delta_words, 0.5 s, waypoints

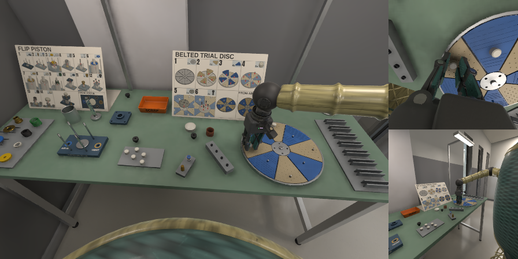R 226 562 454, 0 100 0, 99 0 14, 24. Base. Head 17 47. Camera 604, 0 73 69, 100 0 0

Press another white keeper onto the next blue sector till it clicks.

R left 4 up 14 tipaway 0 open 1 B500500500 E500500
